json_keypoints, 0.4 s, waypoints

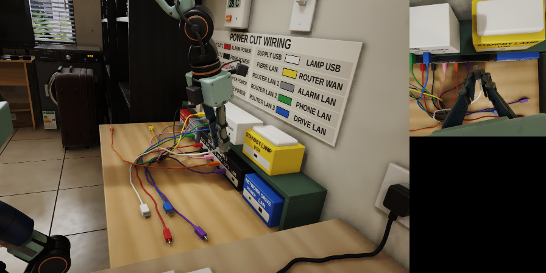R 589 -83 871, 31 7 -95, 22 -98 0, 15. Camera 307 -653 1129, 36 86 -36, 93 -36 8
{"arm": {"points": [551.9, -91.5, 984.3, 585.3, -65.6, 870.7, 593.0, -99.5, 870.5]}}

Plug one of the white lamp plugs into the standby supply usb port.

{"arm": {"points": [557.7, -85.9, 906.2, 596.8, -75.2, 792.8, 597.4, -95.2, 792.9]}}
